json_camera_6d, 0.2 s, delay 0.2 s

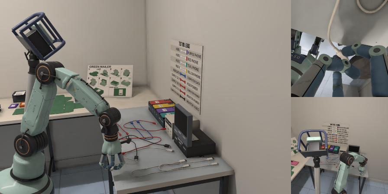R -148 327 1220, 2 95 30, 8 30 -95, 21, tips 0 29 102, 11 7 133, -13 1 133. Base. Camera 710, -2 -95 -30
{"arm": {"position": [-0.148, 0.327, 1.220], "rotation": [0.997, -0.040, 0.069, 0.078, 0.299, -0.951], "gripper": 0.021, "thumb": [0.000, 0.029, 0.102], "index": [0.011, 0.007, 0.133], "middle": [-0.013, 0.001, 0.133]}, "base": [0.000, 0.000, 0.000]}

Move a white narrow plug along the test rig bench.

{"arm": {"position": [-0.151, 0.326, 1.219], "rotation": [0.997, -0.044, 0.068, 0.078, 0.299, -0.951], "gripper": 0.006, "thumb": [0.000, 0.029, 0.102], "index": [0.000, 0.002, 0.127], "middle": [-0.002, 0.003, 0.127]}, "base": [-0.096, -0.001, -0.001]}
